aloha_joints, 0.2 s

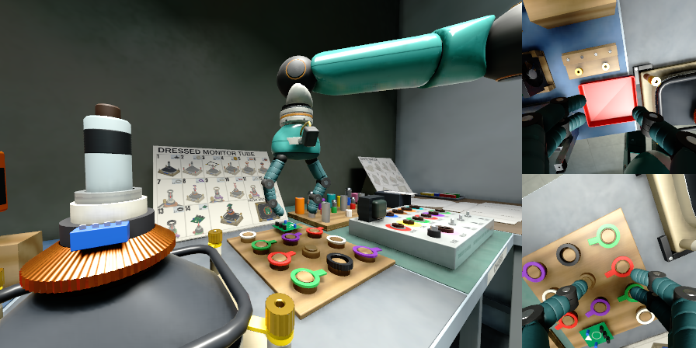R joints 119 60 -78 104 101 -88 -21, 497 -114 125, -2 1 -100, -2 100 1, 49, tips 0 -34 145, 12 33 147, -12 32 146. L joints 133 112 -79 131 -62 99 -30, 346 333 228, 0 0 -100, 17 -99 0, 53, tips 0 36 145, 12 -34 146, -12 -35 147. Torso joints 365. Base. Head -7 2. Camera 183 -11 196, 99 -12 -4, -12 -99 0
[2.318, 1.947, -1.383, 2.282, -1.089, 1.730, -0.530, 0.42, 0.000, 0.036, 0.145, 0.012, -0.034, 0.146, -0.012, -0.035, 0.147, 2.074, 1.049, -1.356, 1.812, 1.757, -1.543, -0.369, 0.39, 0.000, -0.034, 0.145, 0.012, 0.033, 0.147, -0.012, 0.032, 0.146, 0.365, 0.000, 0.000, 0.000, -0.121, 0.036]

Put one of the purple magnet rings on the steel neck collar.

[2.320, 1.947, -1.382, 2.281, -1.088, 1.731, -0.530, 0.43, 0.000, 0.035, 0.145, 0.012, -0.034, 0.147, -0.012, -0.034, 0.147, 2.039, 0.991, -1.399, 1.611, 1.702, -1.501, -0.352, 0.39, 0.000, -0.034, 0.145, 0.012, 0.033, 0.147, -0.012, 0.033, 0.146, 0.365, 0.000, 0.000, 0.000, -0.120, 0.037]
